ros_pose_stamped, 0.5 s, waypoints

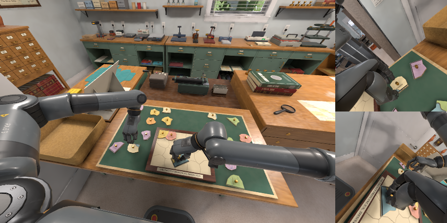R 353 -10 919, -1 -1 -100, 0 100 -1, 2, tips 16 39 124, 24 56 125, 6 58 124, -13 42 56. L 436 256 908, 0 1 -100, 100 0 0, 28, tips 17 -25 124, 26 -69 125, 6 -69 125, -13 -40 66. Base. Camera 130 13 1441, 70 11 -71, 15 -99 0
right_pose: {position: {x: 0.3527, y: -0.0101, z: 0.9186}, orientation: {x: -0.001, y: -1.000, z: 0.004, w: 0.006}}
right_gripper: {position: 0.0020}
right_thumb: {thumb_x: 0.0164, thumb_y: 0.0389, thumb_z: 0.1236}
right_index: {index_x: 0.0243, index_y: 0.0563, index_z: 0.1246}
right_middle: {middle_x: 0.0056, middle_y: 0.0584, middle_z: 0.1243}
right_ring: {ring_x: -0.0135, ring_y: 0.0419, ring_z: 0.0564}
left_pose: {position: {x: 0.4360, y: 0.2562, z: 0.9083}, orientation: {x: -0.709, y: -0.706, z: -0.002, w: 0.003}}
left_gripper: {position: 0.0277}
left_thumb: {thumb_x: 0.0169, thumb_y: -0.0248, thumb_z: 0.1235}
left_index: {index_x: 0.0255, index_y: -0.0689, index_z: 0.1248}
left_middle: {middle_x: 0.0056, middle_y: -0.0689, middle_z: 0.1249}
left_ring: {ring_x: -0.0131, ring_y: -0.0402, ring_z: 0.0664}
base: {forward: 0.0000, left: 0.0000, turn_left: 0.000}

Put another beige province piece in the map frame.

right_pose: {position: {x: 0.3536, y: 0.0860, z: 0.8907}, orientation: {x: -0.261, y: -0.965, z: -0.001, w: 0.003}}
right_gripper: {position: 0.0000}
right_thumb: {thumb_x: 0.0183, thumb_y: 0.0497, thumb_z: 0.1203}
right_index: {index_x: 0.0235, index_y: 0.0512, index_z: 0.1228}
right_middle: {middle_x: 0.0056, middle_y: 0.0538, middle_z: 0.1225}
right_ring: {ring_x: -0.0133, ring_y: 0.0419, ring_z: 0.0563}
left_pose: {position: {x: 0.3996, y: 0.3465, z: 0.8852}, orientation: {x: -0.705, y: -0.709, z: 0.000, w: -0.001}}
left_gripper: {position: 0.0278}
left_thumb: {thumb_x: 0.0165, thumb_y: -0.0241, thumb_z: 0.1238}
left_index: {index_x: 0.0260, index_y: -0.0689, index_z: 0.1248}
left_middle: {middle_x: 0.0056, middle_y: -0.0695, middle_z: 0.1249}
left_ring: {ring_x: -0.0133, ring_y: -0.0405, ring_z: 0.0660}
